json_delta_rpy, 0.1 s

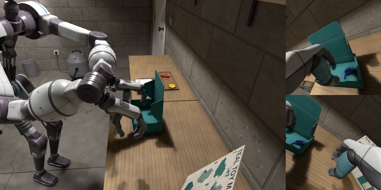R 909 -394 1029, 1 -1 -100, 94 34 1, 35, tips 22 30 153, 30 86 154, 5 85 154. L 865 -138 992, 19 8 -98, -68 -71 -20, 58, tips 22 -19 154, 30 -97 155, 6 -97 155. Base. Camera 1114 -966 1568, -22 83 -51, 97 26 1

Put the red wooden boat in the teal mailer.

{"left": {"position": {"x": -12.2, "y": 12.6, "z": 3.8}, "rotation": {"roll": 1.0, "pitch": 0.2, "yaw": -3.4}}}
